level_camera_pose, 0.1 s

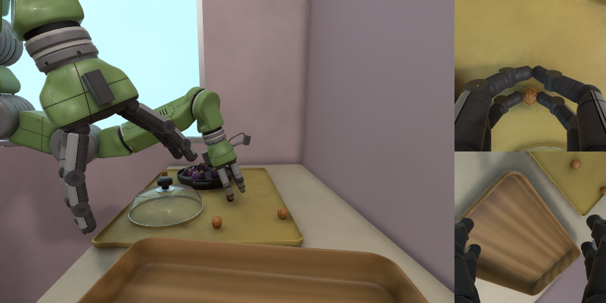R -117 95 296, 31 93 20, 68 -37 63, 126, tips 18 -74 147, 18 74 147, -18 74 147, -18 -74 147. L 18 237 632, 33 94 6, 18 1 -98, 0, tips 18 9 143, 18 -5 142, -18 -17 146, -18 15 146. Base. Camera 272, 0 20 98, 100 2 0
R471524324531593520568463563126t500500500i500500500m500500500r500500500 L505559408533594506518501402000t500500500i500500500m500500500r500500500 B500500500

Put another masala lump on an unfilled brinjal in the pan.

L505559408533594506518501402008t500505502i500493503m500504499r500496499
